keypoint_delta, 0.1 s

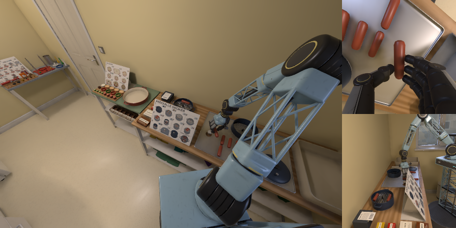R 385 816 563, -8 100 -1, -100 -8 3, 23, tips 0 -23 175, 30 22 178, 0 23 178, -30 20 177. Base. Camera 933, 0 74 67, 100 0 0

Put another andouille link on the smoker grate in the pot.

R471500550479498500509499492t500506498i500497499m500495498r500499500 B500500500
